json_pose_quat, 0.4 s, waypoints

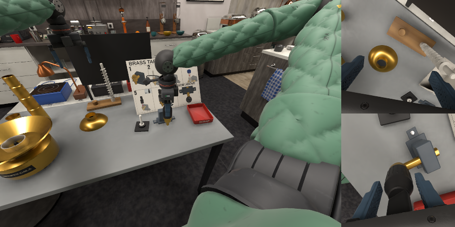R 493 -347 122, 0 0 -100, 81 -59 0, 56. L 901 -111 281, 0 0 -100, 0 -100 0, 110. Camera 127 -60 476, 60 -50 -63, -64 -77 0
{"right": {"position": [0.493, -0.347, 0.122], "rotation": [0.001, -0.891, -0.454, -0.001], "gripper": 0.056}, "left": {"position": [0.901, -0.111, 0.281], "rotation": [0.001, -1.000, -0.001, 0.001], "gripper": 0.110}}

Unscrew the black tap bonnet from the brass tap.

{"right": {"position": [0.493, -0.347, 0.123], "rotation": [0.001, -1.000, 0.007, -0.001]}}
